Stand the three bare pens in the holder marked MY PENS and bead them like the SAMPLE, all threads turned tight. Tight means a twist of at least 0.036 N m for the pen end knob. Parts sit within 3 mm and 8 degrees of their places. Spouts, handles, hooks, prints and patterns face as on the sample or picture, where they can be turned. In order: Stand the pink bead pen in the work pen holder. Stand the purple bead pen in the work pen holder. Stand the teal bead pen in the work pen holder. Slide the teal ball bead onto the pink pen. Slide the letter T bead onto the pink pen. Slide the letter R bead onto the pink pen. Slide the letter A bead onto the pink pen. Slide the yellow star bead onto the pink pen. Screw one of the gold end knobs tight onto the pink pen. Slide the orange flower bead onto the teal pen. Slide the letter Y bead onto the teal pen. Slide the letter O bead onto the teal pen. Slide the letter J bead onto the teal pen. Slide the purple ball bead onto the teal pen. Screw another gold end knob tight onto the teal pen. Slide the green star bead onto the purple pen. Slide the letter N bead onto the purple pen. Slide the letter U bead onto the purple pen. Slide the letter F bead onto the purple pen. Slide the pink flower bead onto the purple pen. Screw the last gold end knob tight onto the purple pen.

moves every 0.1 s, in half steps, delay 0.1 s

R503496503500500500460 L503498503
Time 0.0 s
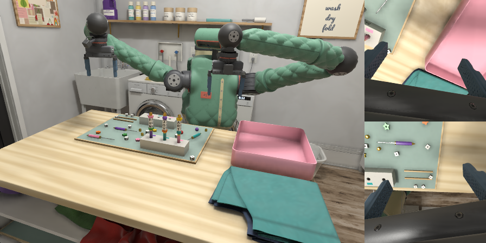C521 R410551515500600500400500506110e371513635 L542558473500600500600500495110e664523498

R502510496503492503460
R501530487510480507460
R502546481517472512460
R502548477518468513460 L503498499
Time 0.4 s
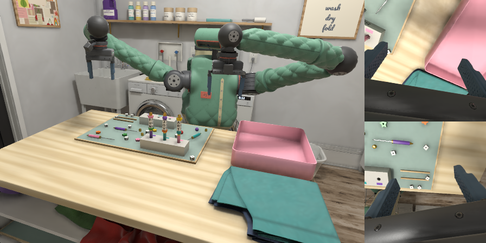C521 R409556513496600506400496494067e371510629 L542558473500600500600500495110e664523498

R501548478518468513460
R500546480517468512478
R500546480517468512500
R499544478517468512500
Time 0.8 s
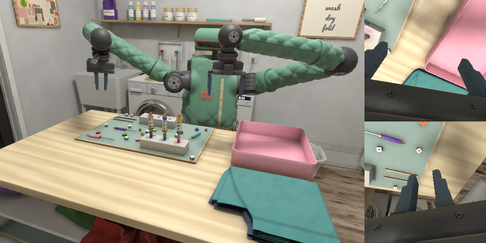C521 R409567508485597517405490471024e374505618 L542558473500600500600500495110e664523498

R500546476517468512500
R500546476516468514500
R500546476516468514500
R499544478517468512500
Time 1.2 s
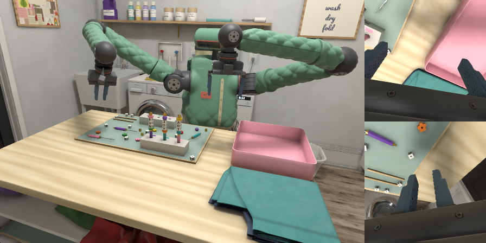C521 R409577502471593523415487448024e378500605 L542558473500600500600500495110e664523498

R499546478517468512500
R500546476517468512500
R501546474517468512500
R501544474515468511500
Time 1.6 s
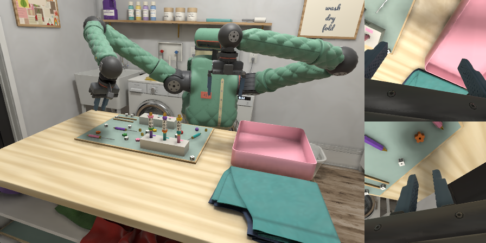C521 R408587497458587527430489429024e382497592 L542558473500600500600500495110e664523498

R498544475515468511500
R498544475516468514500
R498544475516470514500
R501544474517468512500
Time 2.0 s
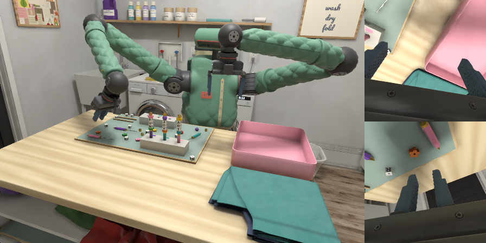C521 R407597491445579526449492414024e387496579 L542558473500600500600500495110e664523498

R501544472517468512500
R500544471517468512500
R500532480511476509500
R501514492
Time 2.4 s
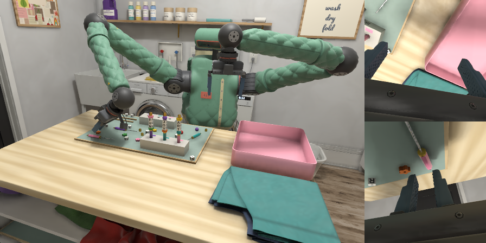C521 R407607485434572522468500405024e393496567 L542558473500600500600500495110e664523498

hold
R501494503500500500500
hold
hold
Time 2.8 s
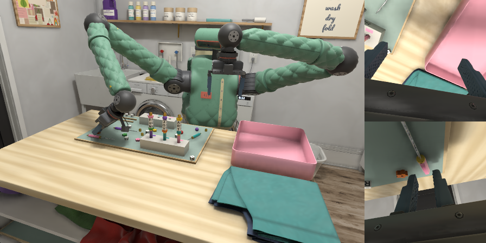C521 R407607485433572521470500405024e393496566 L542558473500600500600500495110e664523498

R502502501
R501514503
R501520503
R501520503
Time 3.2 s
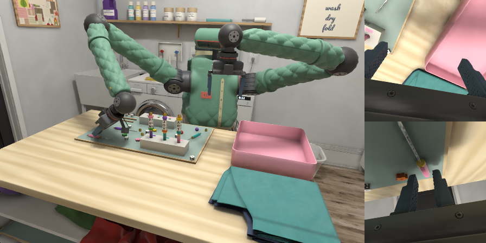C521 R407610485433572521470500405024e393497565 L542558473500600500600500495110e664523498

R502512501
hold
hold
hold
R501496503
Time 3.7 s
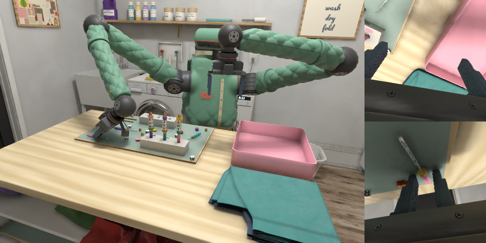C521 R407612485434572521470500405024e393498564 L542558473500600500600500495110e664523498

R501496503
R503494503
R503492503
hold
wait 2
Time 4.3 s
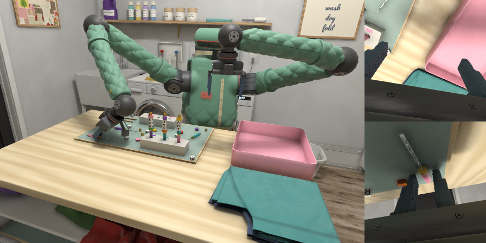C521 R407611485434572521470500405024e393498564 L542558473500600500600500495110e664523498

R501496503500498500485
hold
hold
hold
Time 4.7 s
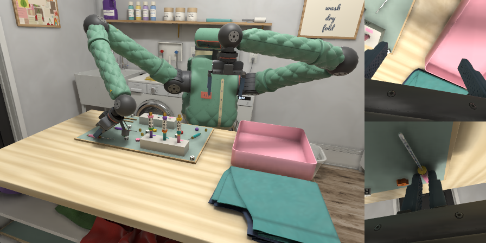C521 R407611486433572521470500404011e393498565 L542558473500600500600500495110e664523498

R504492502
R506482505499500497497
R521472512501496492500
R543464521504490480500
R563460530507484470500
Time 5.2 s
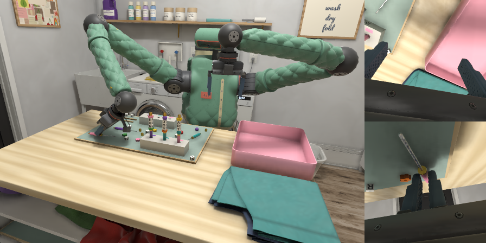C521 R411607487438576520474503404011e391497569 L542558473500600500600500495110e664523498

R571460536507484466500
R574460535507484466500
R574460535508482467500
R576460536509482465500
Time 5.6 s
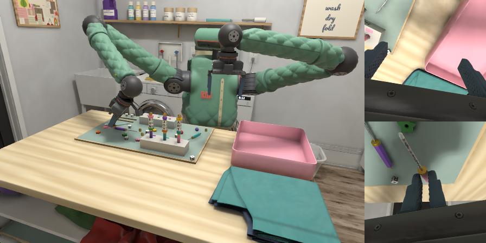C521 R426599494455588517488513402011e385499580 L542558473500600500600500495110e664523498

R577460539507482464500
R573460537507484466500
R575458538509484465500
R578456537509482465500
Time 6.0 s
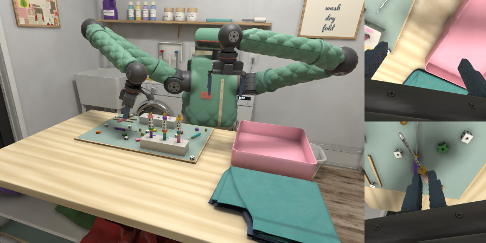C521 R441592501476595517504519402011e380503588 L542558473500600500600500495110e664523498

R579456540507482464500
R577458539507482464500
R577456539509482465500
R573458537509484465500
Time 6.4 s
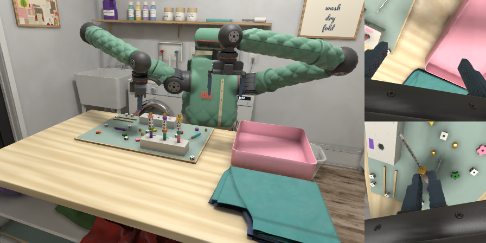C521 R456583509497598520521521405011e376507592 L542558473500600500600500495110e664523498

R570462535509484465500
R560468531507482464500
R555476529507482464500
R548482526508482462500
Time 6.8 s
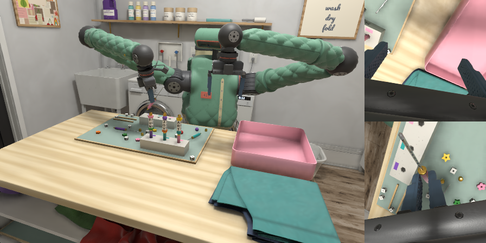C521 R469577515518595526538518409011e373513593 L542558473500600500600500495110e664523498

R542486523509482465500
R543492521509482465500
R551500527508484467500
R554514531508486468500
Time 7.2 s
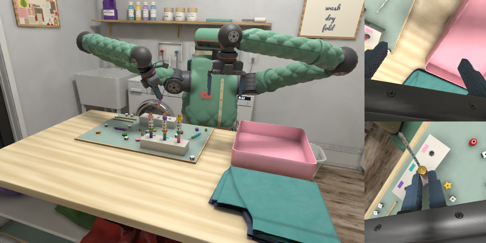C521 R477576519537586535553512416011e370519591 L542558473500600500600500495110e664523498

R547532527506484468500
R535546520507484466500
R523556512508484468500
R512546508506488476500
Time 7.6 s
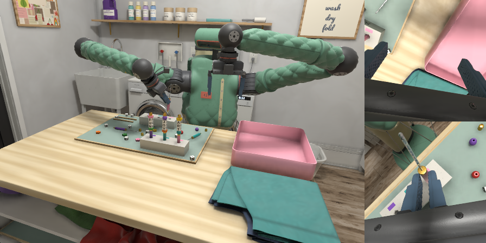C521 R485585523551574544564503423011e367528587 L542558473500600500600500495110e664523498

R506522505501494487500
hold
R503496503
hold
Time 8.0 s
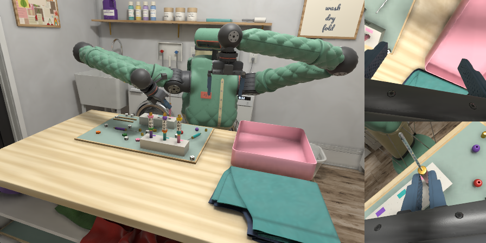C521 R485588524554571546566499425011e367531586 L542558473500600500600500495110e664523498

hold
hold
R502498501
R502498501
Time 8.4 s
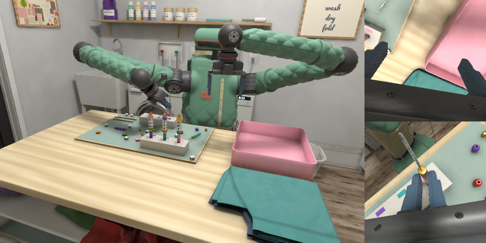C521 R485588523553571546566499425011e367531586 L542558473500600500600500495110e664523498

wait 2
R502510501502500501500
R502522501504500502500
R502528501
R502524501
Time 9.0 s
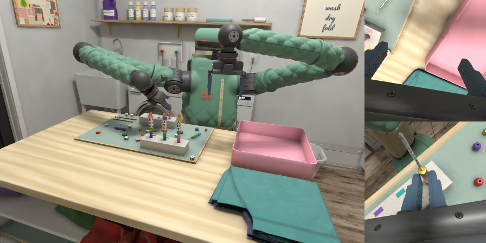C521 R485592523553570547566501425011e367531584 L542558473500600500600500495110e664523498

R501526503
R501526503
R501524503
R504520502
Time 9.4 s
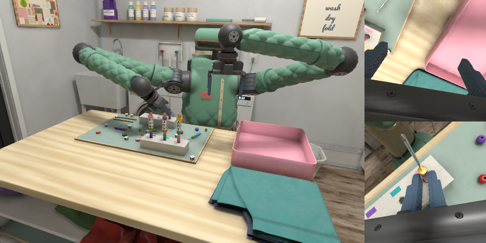C521 R485597523553570547566501425011e367533583 L542558473500600500600500495110e664523498

R504512502
hold
hold
R501498503500500500512
hold
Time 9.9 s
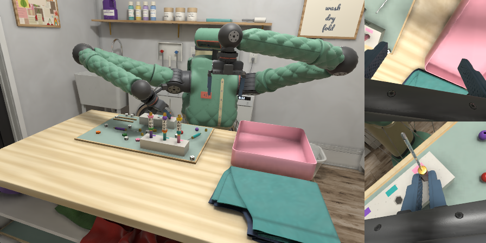C521 R485600523553570547566501425011e367533582 L542558473500600500600500495110e664523498

hold
hold
hold
hold
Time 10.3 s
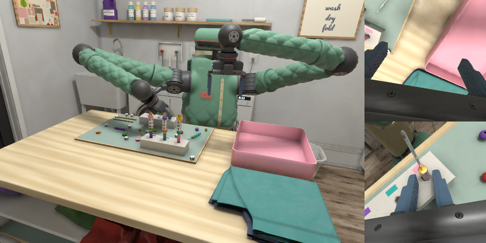C521 R485600523553570548566501425023e367533582 L542558473500600500600500495110e664523498

R498492499
R492482494
R483482490497504507500
R474492490496512520500
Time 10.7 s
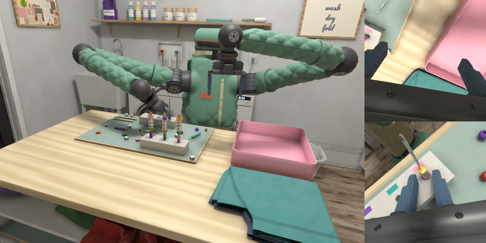C521 R484598522553570547566501425023e367533584 L542558473500600500600500495110e664523498

R468504492496516529500
R463508490494518532500e503484508
R462508487493518534500
R457508488493520534500
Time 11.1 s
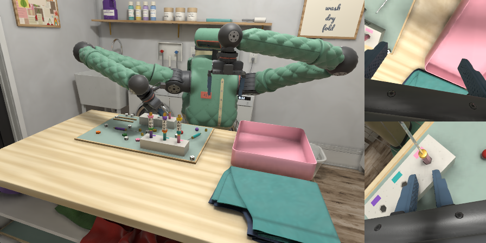C521 R477599520543581539555510417023e366530588 L542558473500600500600500495110e664523498

R459508488495520535500
R459506488494520532500
R459506488493518534500
R457508489493518534500
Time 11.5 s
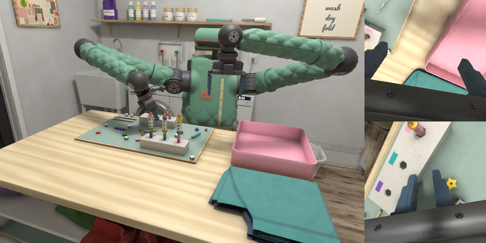C521 R468601517528591531540518410023e368525590 L542558473500600500600500495110e664523498

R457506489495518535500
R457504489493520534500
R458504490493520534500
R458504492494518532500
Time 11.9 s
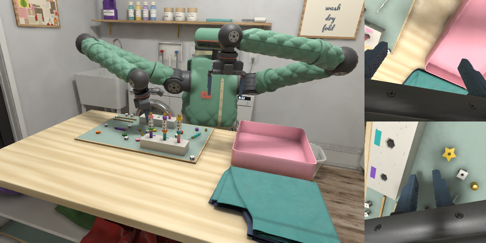C521 R459603515509597525522522405023e371517591 L542558473500600500600500495110e664523498

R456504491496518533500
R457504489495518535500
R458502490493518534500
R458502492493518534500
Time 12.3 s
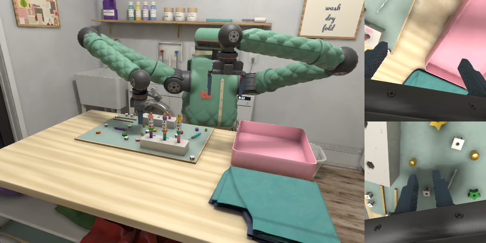C521 R449605512489597522504522403023e376509589 L542558473500600500600500495110e664523498

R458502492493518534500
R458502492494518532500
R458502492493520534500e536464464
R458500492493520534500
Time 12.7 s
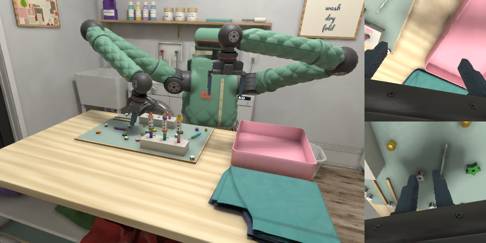C521 R440606510469593521486517402023e382500585 L542558473500600500600500495110e664523498

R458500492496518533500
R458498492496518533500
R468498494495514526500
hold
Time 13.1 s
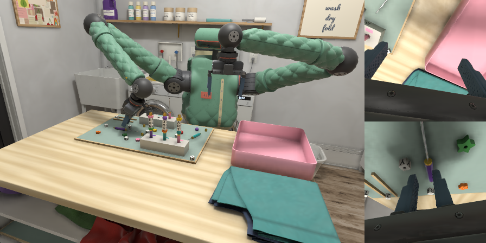C521 R431607508451584523470509405023e390493579 L542558473500600500600500495110e664523498

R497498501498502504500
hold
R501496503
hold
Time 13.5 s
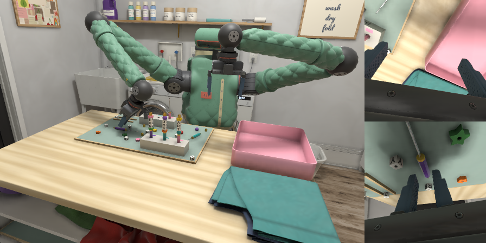C521 R430607508449583523468507405023e390493578 L542558473500600500600500495110e664523498

R504498502
R504508502
R501520503
R501522503
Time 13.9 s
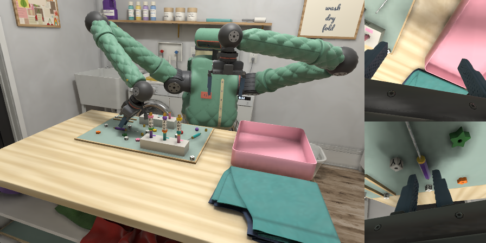C521 R430609508449583523468507405023e390494577 L542558473500600500600500495110e664523498

R501520503
hold
hold
hold
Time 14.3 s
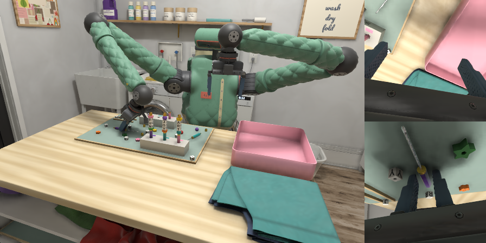C521 R430612508449583523468507405023e390495575 L542558473500600500600500495110e664523498

hold
hold
R502498501
R502498501500500500485
hold
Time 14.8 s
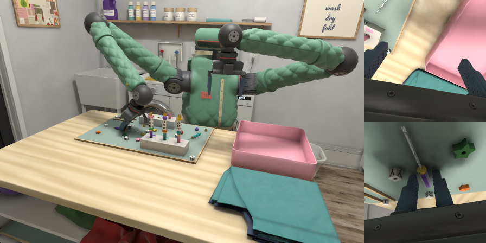C521 R430612508449583523468507405023e390495575 L542558473500600500600500495110e664523498

hold
R503496503
hold
hold
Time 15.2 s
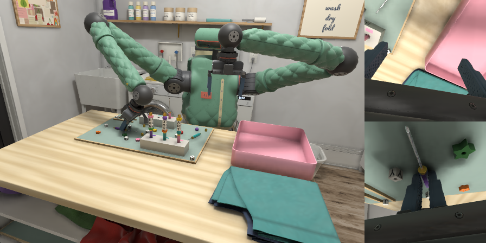C521 R430612508449583523468507405012e390495575 L542558473500600500600500495110e664523498

R501490503
R503480503501498498500
R509474509502494490500
R518470514505490478500
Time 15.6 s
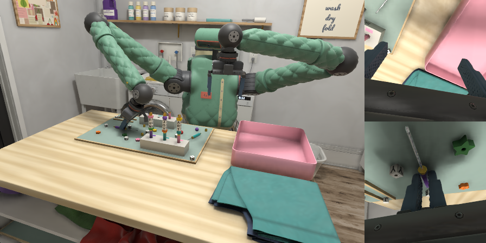C521 R431609509451584523470508405012e389495578 L542558473500600500600500495110e664523498

R523470521507486470500
R526470525506482468500
R526470525506482468500
R529468524507482466500
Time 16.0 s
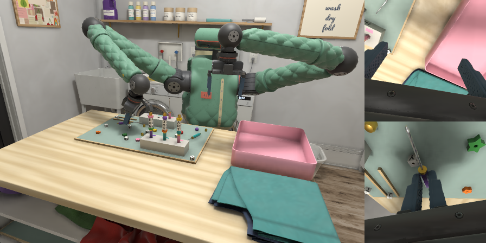C521 R435604513468592522484517403012e379502591 L542558473500600500600500495110e664523498

R529468524508484467500
R526468525508484467500
R526470525507482466500
R527470523507482466500
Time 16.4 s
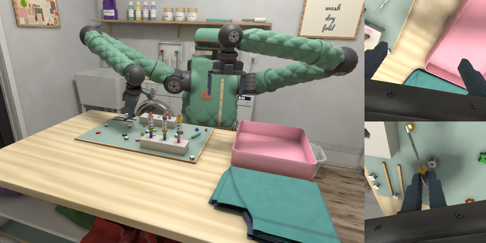C521 R441598517488596524502524403012e371514601 L542558473500600500600500495110e664523498

R525472522508482467500
R523474521508484467500
R523476521507484466500
R521476521507484466500
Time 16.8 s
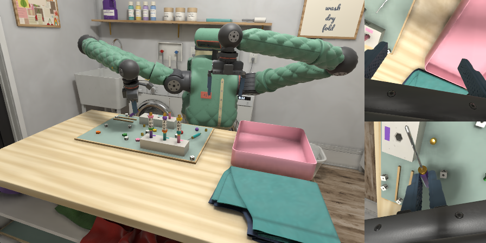C521 R446593521508596528519526405012e365525606 L542558473500600500600500495110e664523498

R521478521507482466500
R521478521507482466500
R520480518508482467500
R519482517508482467500
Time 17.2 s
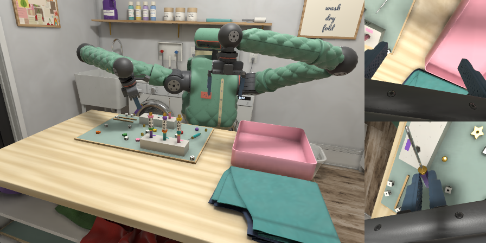C521 R449589525527590535537524410012e361536608 L542558473500600500600500495110e664523498

R517484516507484470500
R514488513504488476500
R510490511504490480500
R510490511504490480500
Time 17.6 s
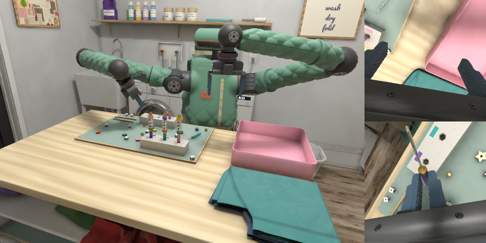C521 R452587527539582542550519415012e359542609 L542558473500600500600500495110e664523498

R513488515504490480500
R519486522505488474500
R522488525505484469500
R522496525507482466500
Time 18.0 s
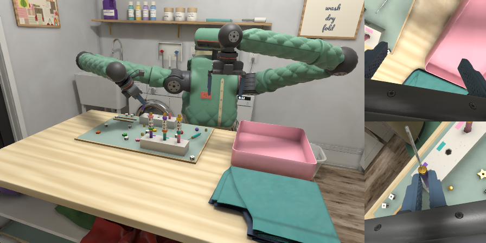C521 R455585531549573548560512421012e358547610 L542558473500600500600500495110e664523498

R518508519508482468500
R511518514508484468500
R508516508505488474500
R504508506502494486500
